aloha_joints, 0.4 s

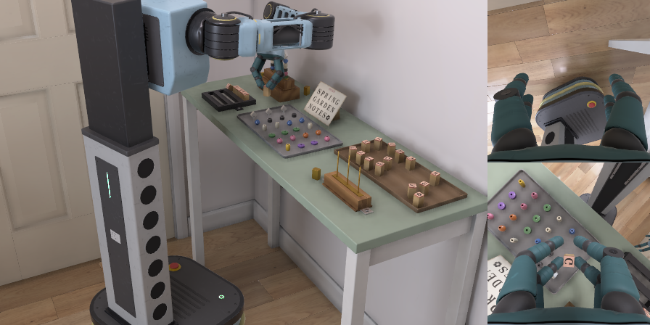R joints 86 26 -93 92 106 -106 -44, 378 -106 942, -45 -19 -87, -39 92 0, 13, tips 19 -15 131, 19 15 131, -19 15 132, -19 -15 132. L joints 15 48 -102 63 -155 14 45, 145 378 464, 0 0 -100, 87 -49 0, 112, tips 19 66 131, 19 -66 131, -19 -66 131, -19 66 131. Torso joints 695. Base. Camera -978 -1303 1626, 64 61 -47, 69 -73 -1
[0.266, 0.844, -1.783, 1.097, -2.708, 0.252, 0.777, 1.00, 0.019, 0.066, 0.131, 0.019, -0.066, 0.131, -0.019, -0.066, 0.131, -0.019, 0.066, 0.131, 1.494, 0.456, -1.620, 1.612, 1.853, -1.853, -0.771, 0.12, 0.019, -0.015, 0.131, 0.019, 0.015, 0.131, -0.019, 0.015, 0.132, -0.019, -0.015, 0.132, 0.695, 0.000, 0.000, 0.000]

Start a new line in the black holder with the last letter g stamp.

[0.264, 0.838, -1.782, 1.089, -2.709, 0.250, 0.778, 1.00, 0.019, 0.066, 0.131, 0.019, -0.066, 0.131, -0.019, -0.066, 0.131, -0.019, 0.066, 0.131, 1.643, -0.083, -1.831, 1.297, 1.842, -1.820, -1.312, 0.12, 0.019, -0.015, 0.131, 0.019, 0.014, 0.131, -0.019, 0.008, 0.129, -0.019, -0.008, 0.128, 0.696, 0.000, 0.000, 0.000]
